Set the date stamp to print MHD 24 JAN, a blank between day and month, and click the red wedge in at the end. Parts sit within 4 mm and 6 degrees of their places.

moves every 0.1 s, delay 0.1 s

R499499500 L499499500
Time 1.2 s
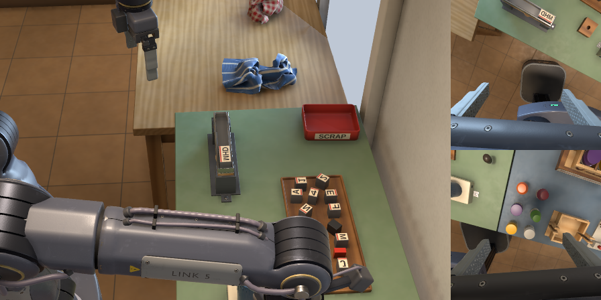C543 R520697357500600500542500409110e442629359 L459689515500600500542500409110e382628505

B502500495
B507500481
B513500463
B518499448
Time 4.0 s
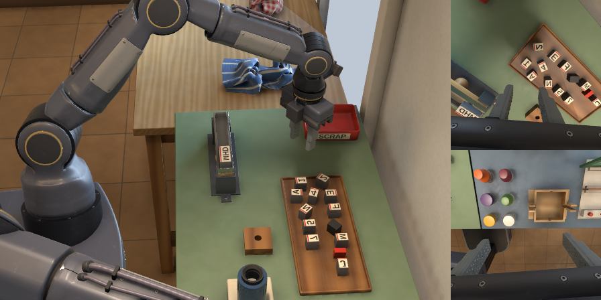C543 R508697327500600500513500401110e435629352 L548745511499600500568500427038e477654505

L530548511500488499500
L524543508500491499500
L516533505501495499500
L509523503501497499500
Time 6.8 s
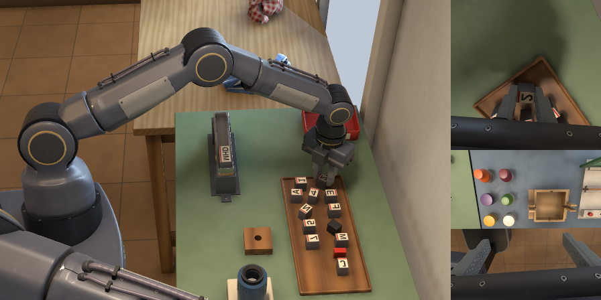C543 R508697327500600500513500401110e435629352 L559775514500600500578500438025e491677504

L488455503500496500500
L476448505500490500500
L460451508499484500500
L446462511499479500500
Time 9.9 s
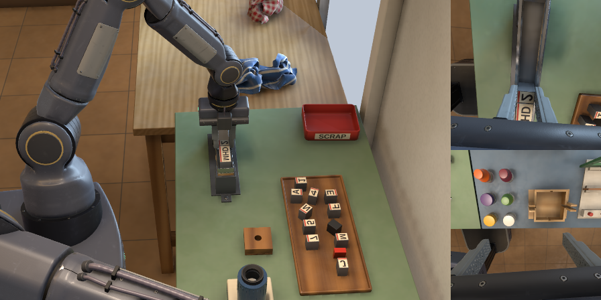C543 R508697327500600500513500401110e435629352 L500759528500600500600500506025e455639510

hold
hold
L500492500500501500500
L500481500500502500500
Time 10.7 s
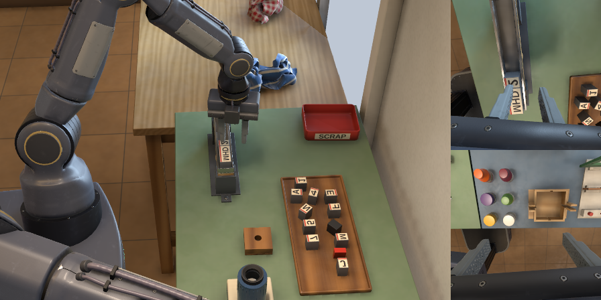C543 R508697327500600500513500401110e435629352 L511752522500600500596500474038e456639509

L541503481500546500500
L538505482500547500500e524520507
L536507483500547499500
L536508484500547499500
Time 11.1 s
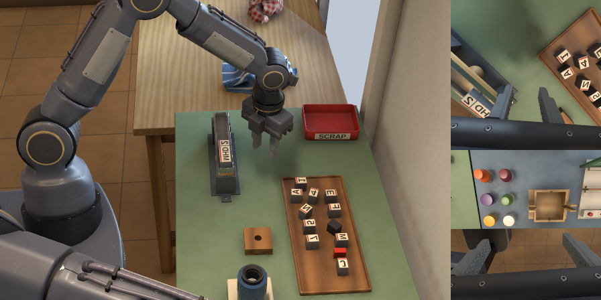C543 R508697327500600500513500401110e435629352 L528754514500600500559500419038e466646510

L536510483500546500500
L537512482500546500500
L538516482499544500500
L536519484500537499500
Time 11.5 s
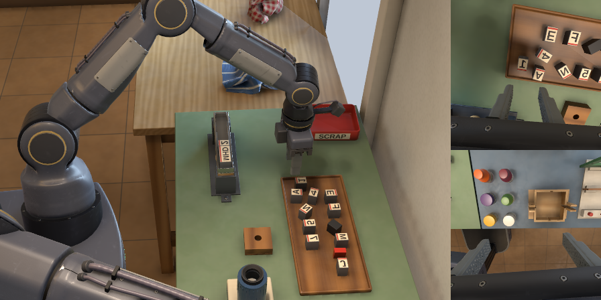C543 R508697327500600500513500401110e435629352 L543759507499600500498500400038e477658511

L529520486500528499500
L519517491500517499500
L510511495500509499500
L503505498
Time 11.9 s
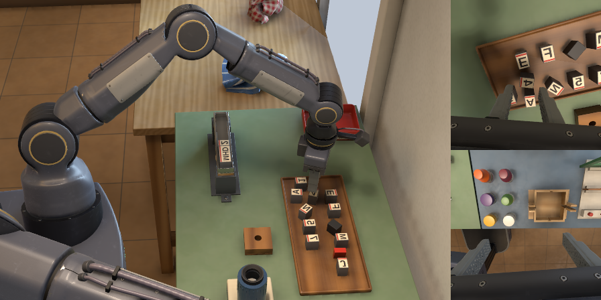C543 R508697327500600500513500401110e435629352 L552766502500600500469500405038e485668509

hold
hold
hold
L499508501
L500516501500499500500
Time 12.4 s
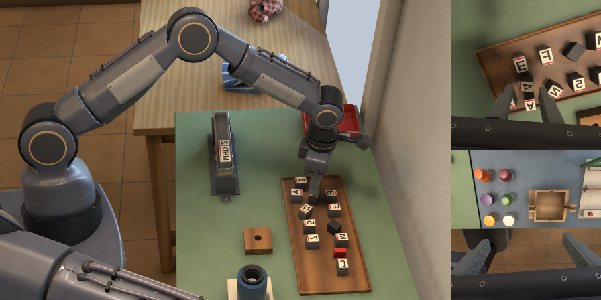C543 R508697327500600500513500401110e435629352 L553767502500600500468500405038e485669509

L499519501
L499514500
L499510500
L499506500500500500482
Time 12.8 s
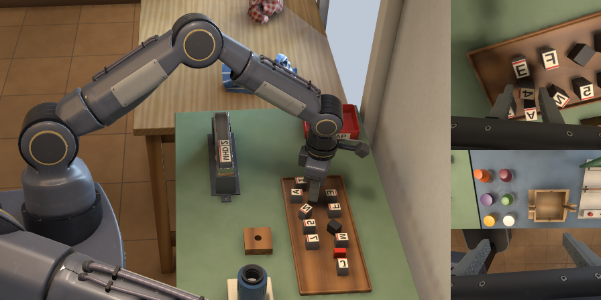C543 R508697327500600500513500401110e435629352 L553774502500600500469500405038e487672509

hold
L499500500
hold
hold
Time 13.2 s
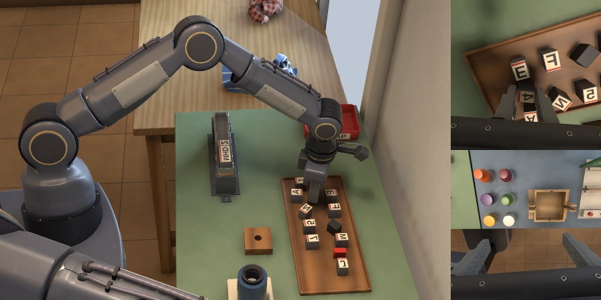C543 R508697327500600500513500401110e435629352 L553775502500600500469500405025e487673509

hold
L499497500
L499486500
L498471501500498500500
L489455506500488500500
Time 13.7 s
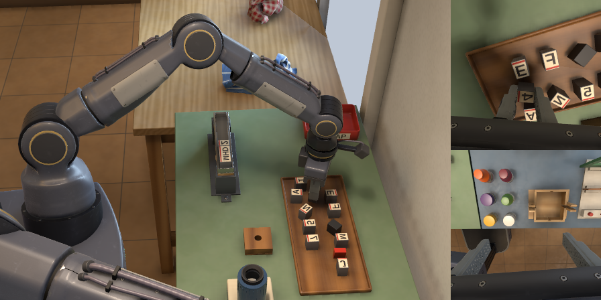C543 R508697327500600500513500401110e435629352 L553769502500600500470500405025e486669509

L479448512500476500500
L467454519500463500500
L460467523499455500500
L457479524499451500500
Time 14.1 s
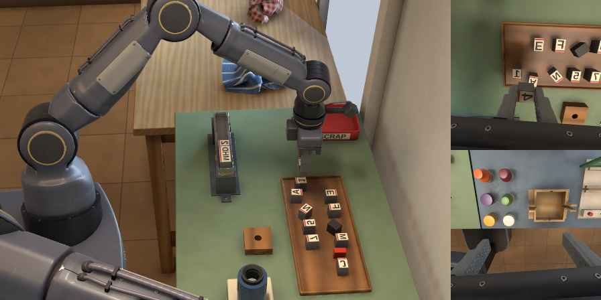C543 R508697327500600500513500401110e435629352 L541752509501600500517500401025e473653510

L457484524500449501500
L459489523500451501500
L459492524500451500500
L455495526500450500500
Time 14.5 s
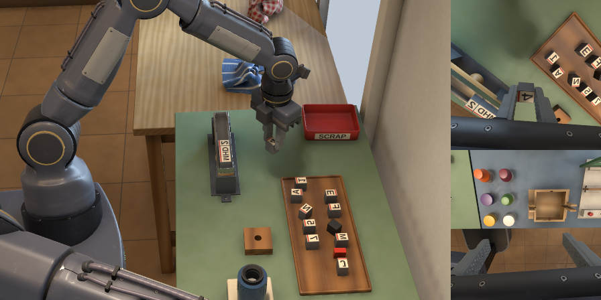C543 R508697327500600500513500401110e435629352 L524746519500600500578500437025e460642510

L453498526500451500500
L453502526499457500500
L456505525500464501500
L467507519500477501500
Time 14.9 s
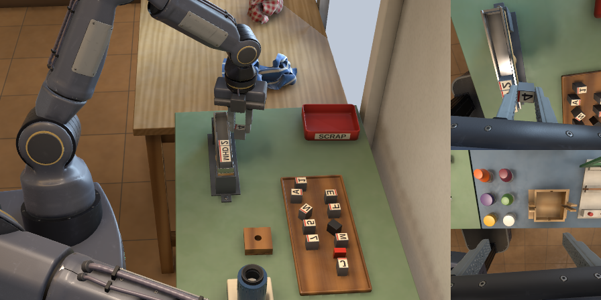C543 R508697327500600500513500401110e435629352 L505747530500600500600500494025e450636511

L478508512500487500500
L489505506500495500500
hold
hold
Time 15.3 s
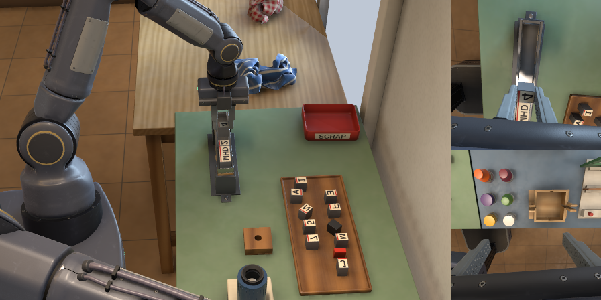C543 R508697327500600500513500401110e435629352 L500749534500600500600500506025e448636512

L500500499500500500500
hold
L499501500
L498505500
L498511500
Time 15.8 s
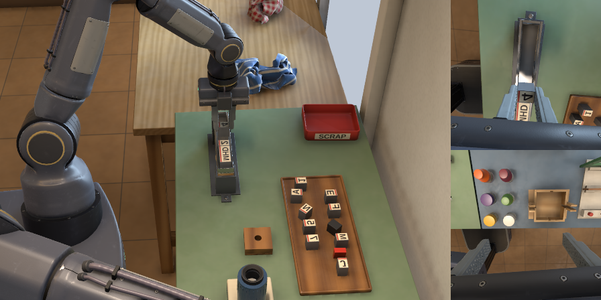C543 R508697327500600500513500401110e435629352 L500750534500600500600500506025e449636512

L499514499
L499514499
L499512499
L499510499
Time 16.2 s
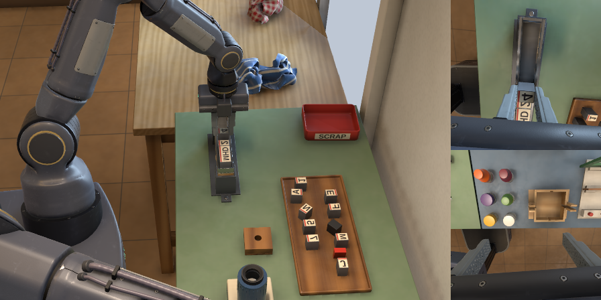C543 R508697327500600500513500401110e435629352 L500755533500600500600500506025e452639513

L499508498
L499505497
L499503498
hold
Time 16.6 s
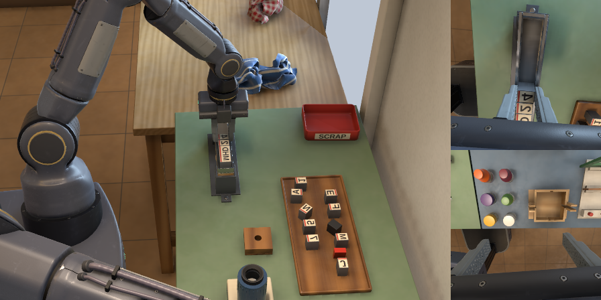C543 R508697327500600500513500401110e435629352 L500758532500600500600500506025e454639513

hold
L499499500
hold
hold
hold
L499500500500500500510
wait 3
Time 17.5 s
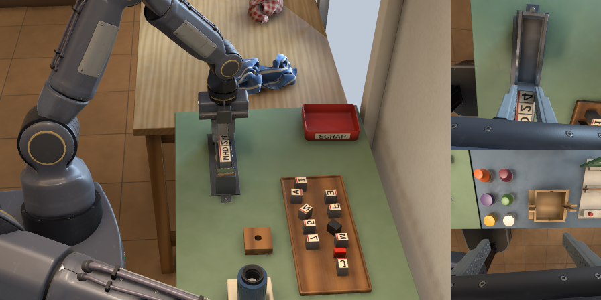C543 R508697327500600500513500401110e435629352 L500759532500600500600500506035e454639513

L500495500
L501484498
L509477492500503500500
L526481477500508500500
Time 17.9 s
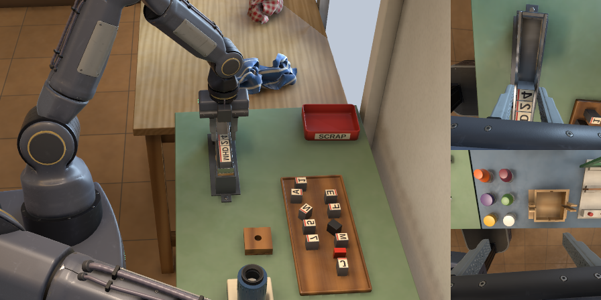C543 R508697327500600500513500401110e435629352 L500755532500600500600500506035e452638511

L543490464500514500500
L551498458500518500500
L551502458500521500500
L550505459500523499500
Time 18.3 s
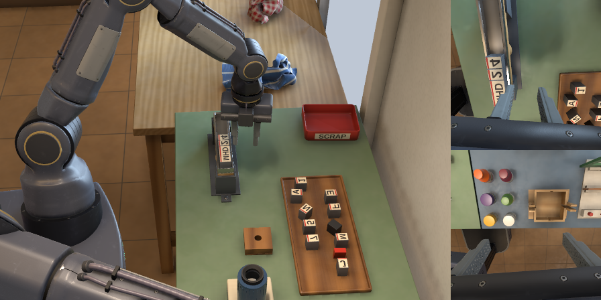C543 R509697327500600500513500401110e435629352 L518751517499600500599501485035e462642505

L550507458500525499500
L549509459500525499500
L550512458500524500500
L549514460499522500500
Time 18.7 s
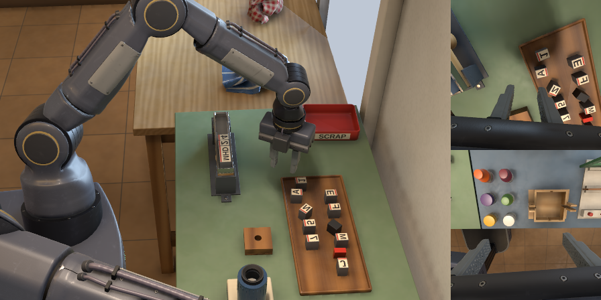C543 R508697327500600500513500401110e435629352 L539755499500600500587500452035e477652498

L548517461499520499500
L541518467500516499500
L533519473500511499500
L522516482500506499500
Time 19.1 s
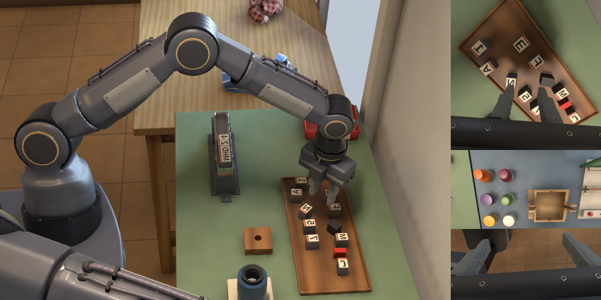C543 R508697327500600500513500401110e435629352 L557762484499600500572501430035e490668490

L512512491500503499500
L505505497
L501501500
hold
